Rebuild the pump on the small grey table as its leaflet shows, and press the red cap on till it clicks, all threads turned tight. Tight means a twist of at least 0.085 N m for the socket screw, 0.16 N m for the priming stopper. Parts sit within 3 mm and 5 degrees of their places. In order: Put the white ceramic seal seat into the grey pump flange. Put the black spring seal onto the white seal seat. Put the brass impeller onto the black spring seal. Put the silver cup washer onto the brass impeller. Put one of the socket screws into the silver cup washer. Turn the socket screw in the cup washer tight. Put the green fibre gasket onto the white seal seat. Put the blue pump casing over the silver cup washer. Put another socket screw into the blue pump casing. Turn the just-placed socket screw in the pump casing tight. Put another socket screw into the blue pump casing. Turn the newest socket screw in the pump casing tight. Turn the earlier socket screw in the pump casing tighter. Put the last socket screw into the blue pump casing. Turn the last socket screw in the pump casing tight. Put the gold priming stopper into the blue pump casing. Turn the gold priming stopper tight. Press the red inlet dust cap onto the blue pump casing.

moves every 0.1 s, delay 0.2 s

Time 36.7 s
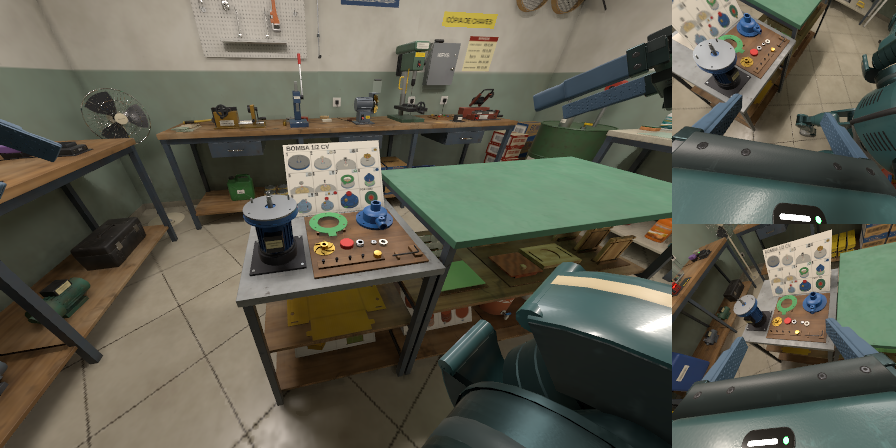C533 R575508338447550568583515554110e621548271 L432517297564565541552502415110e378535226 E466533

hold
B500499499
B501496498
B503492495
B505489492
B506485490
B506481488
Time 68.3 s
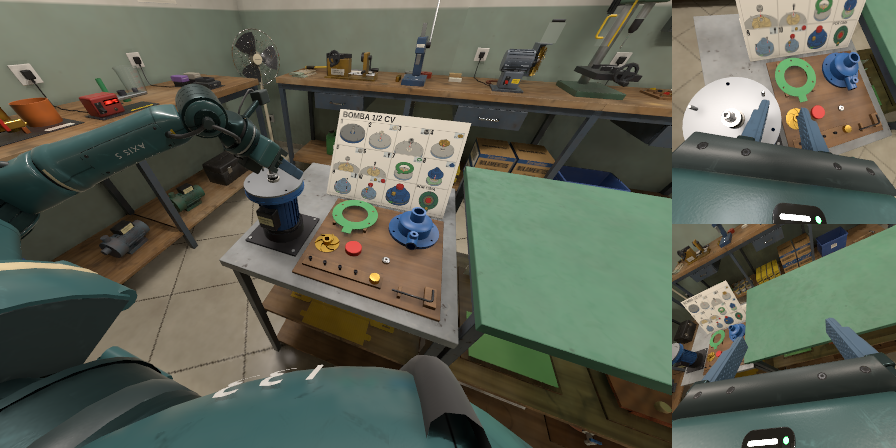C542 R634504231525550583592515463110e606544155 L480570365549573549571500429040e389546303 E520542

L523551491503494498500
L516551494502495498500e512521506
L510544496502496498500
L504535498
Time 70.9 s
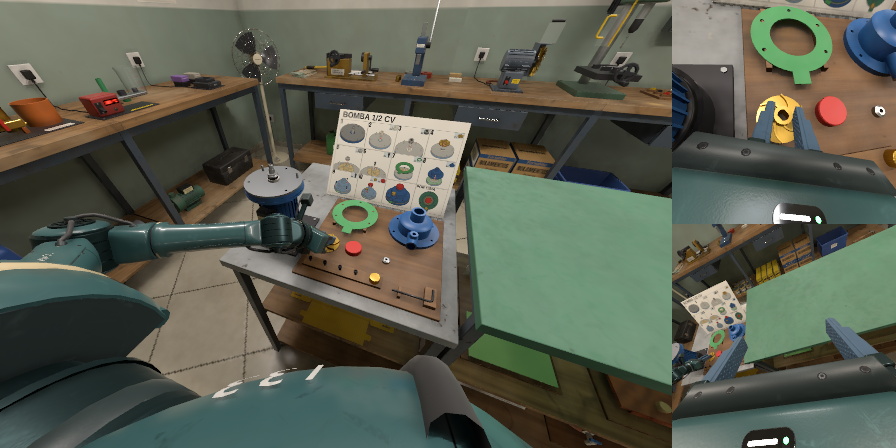C542 R635504231525550583592515463110e607544155 L495616362546567558579499439025e399566306 E520542

L496472490501503500500e489482498
L494463487500505500500
L491454484500507500500
L489448483500509500500
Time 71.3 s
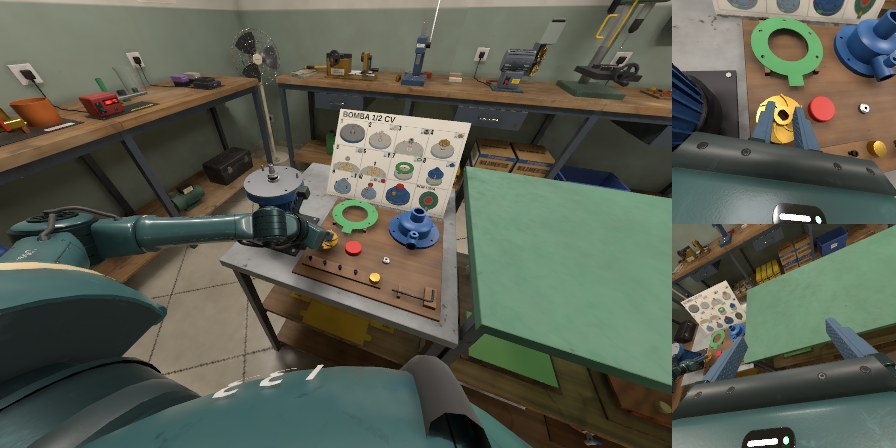C542 R635504231525550583592515463110e606544155 L493605358548567557577499436025e395559305 E520542

L487445485500511500500
L485446488500512500500
L483446492500512499500
L480446496500512499500
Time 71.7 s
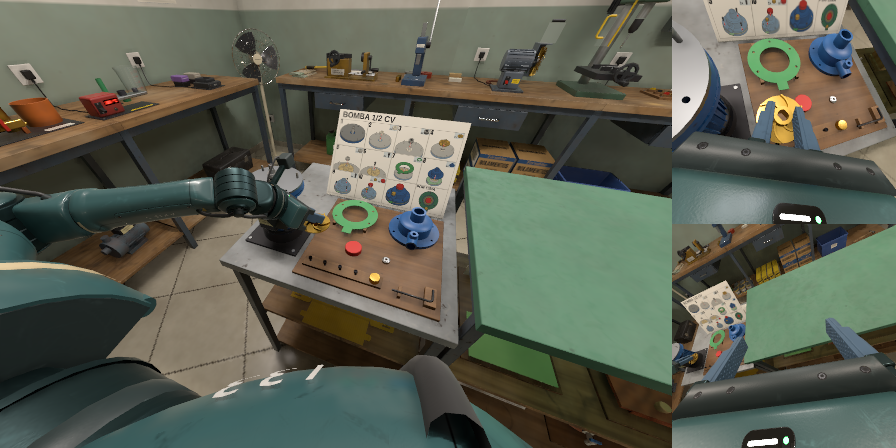C542 R635504231525550583592515463110e606544155 L487582351556567549566500425025e386547298 E520542

L476448502500512499500
L472451510500513500500
L470461521500512500500
L468472531500511499500
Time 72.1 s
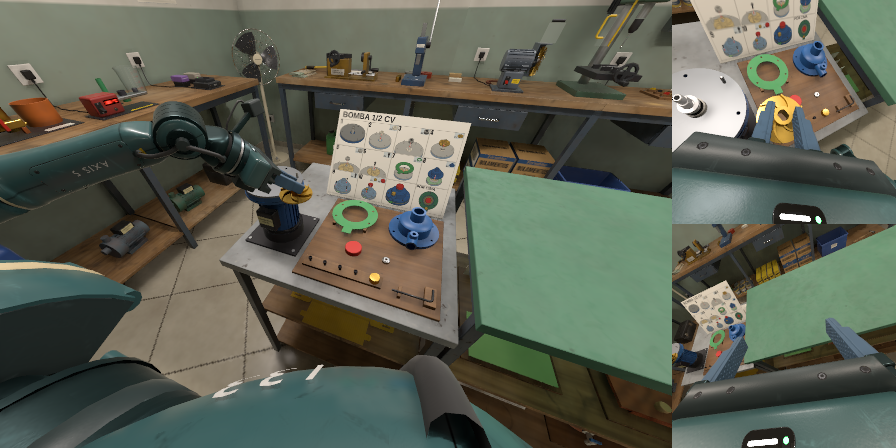C542 R635504231525550583592515463110e607544155 L477560352564567537551499414025e380540291 E520542

L470488540500510499500
L476503543501509500500
L483512539501507500500
L489515530501504500500e511503516
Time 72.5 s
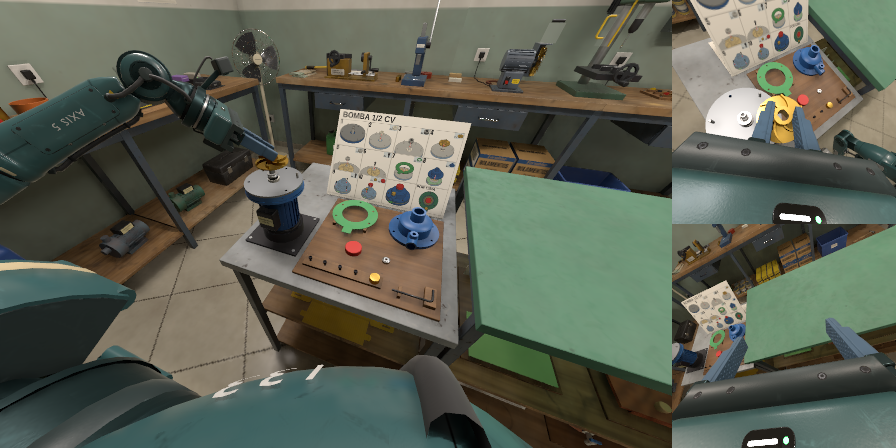C542 R635504231525550583592515463110e607544155 L465553365569567528538499408025e382540293 E520542

L494512519
L497507511
L499504505500500500500
hold
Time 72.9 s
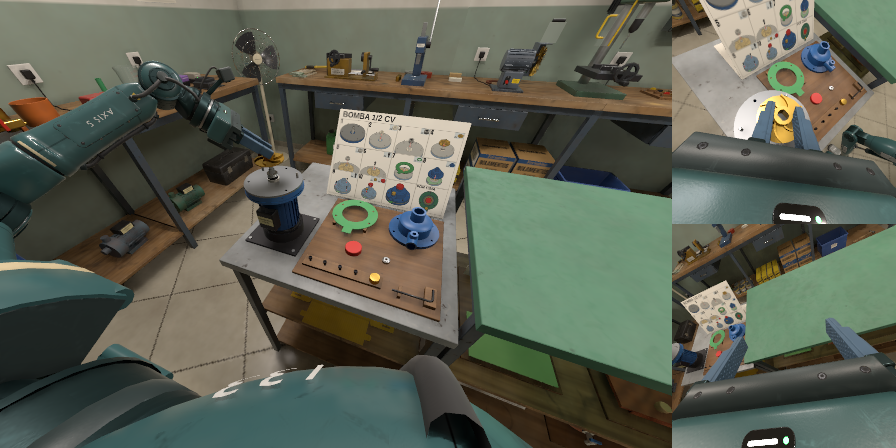C542 R635504231525550583592515463110e607544155 L461559377571567524533500406025e387543300 E520542

hold
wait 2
L500501499500499500500
L500503498
L500505499
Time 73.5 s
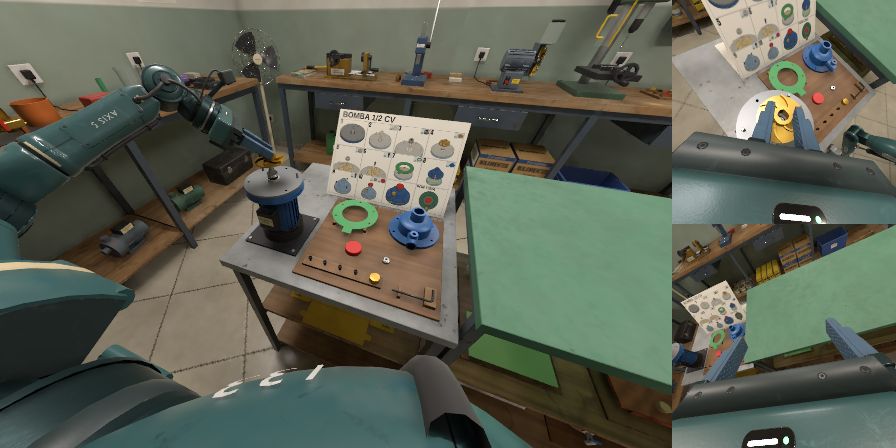C542 R635504231525550583592515463110e607544155 L461560378571566524533499406025e387543300 E520542

L500505500
L500505500
L500505500
L500505500
